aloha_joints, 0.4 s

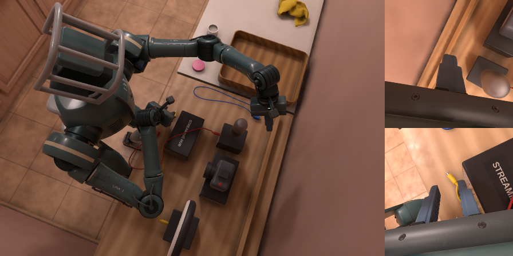R joints 71 11 -75 133 -120 84 41, 263 103 123, 16 55 -82, 96 -28 0, 30. L joints 95 21 -57 62 -103 89 -41, 644 108 299, 42 -34 -84, -90 -24 -35, 0. Torso joints 309. Base. Camera 450 -290 1171, -6 32 -94, 94 34 5
[1.655, 0.364, -1.004, 1.077, -1.794, 1.560, -0.721, 0.00, 1.247, 0.197, -1.306, 2.314, -2.090, 1.466, 0.712, 0.27, 0.309, 0.000, 0.000, 0.000]

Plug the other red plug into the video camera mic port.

[1.655, 0.364, -1.004, 1.078, -1.795, 1.559, -0.721, 0.00, 1.247, 0.199, -1.305, 2.314, -2.089, 1.466, 0.712, 0.27, 0.309, -0.010, -0.027, 0.001]
